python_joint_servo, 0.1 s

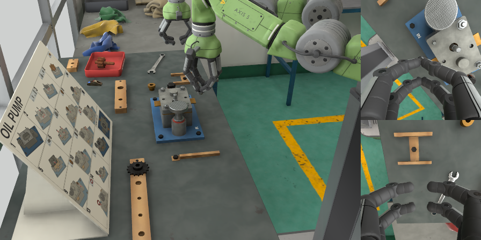R joints 33 -11 86 39 116 152 83, 445 -433 110, 0 0 -100, 100 1 0, 18, tips 18 -17 131, 18 17 130, -18 17 130, -18 -17 130. L joints -40 -11 95 27 58 -145 -117, 414 -86 120, 0 0 -100, 82 -57 0, 0, tips 19 6 145, 18 -8 144, -18 -4 145, -18 7 146. Torso joints 815. Base. Camera 584 834 606, -10 -84 -54, -99 12 -2
right.servo_j([0.572, -0.197, 1.509, 0.689, 2.028, 2.660, 1.445])
right.gripper.move(0.018)
right.move_thumb(0.018, -0.017, 0.131)
right.move_index(0.018, 0.017, 0.130)
right.move_middle(-0.018, 0.017, 0.130)
right.move_ring(-0.018, -0.017, 0.130)
left.servo_j([-0.702, -0.191, 1.664, 0.466, 1.005, -2.525, -2.037])
left.gripper.move(0.000)
left.move_thumb(0.019, 0.006, 0.145)
left.move_index(0.018, -0.008, 0.144)
left.move_middle(-0.018, -0.004, 0.145)
left.move_ring(-0.018, 0.007, 0.146)
torso.move(0.815)
base.move(0.000, 0.000, 0.000)

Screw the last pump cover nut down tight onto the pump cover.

right.servo_j([0.573, -0.200, 1.512, 0.689, 2.027, 2.662, 1.443])
right.move_index(0.018, 0.016, 0.130)
right.move_middle(-0.018, 0.017, 0.131)
right.move_ring(-0.018, -0.016, 0.131)
left.servo_j([-0.654, -0.077, 1.593, 0.393, 0.958, -2.462, -1.899])
left.move_thumb(0.019, -0.006, 0.138)
left.move_index(0.018, 0.010, 0.135)
left.move_middle(-0.018, 0.018, 0.133)
left.move_ring(-0.018, -0.016, 0.133)
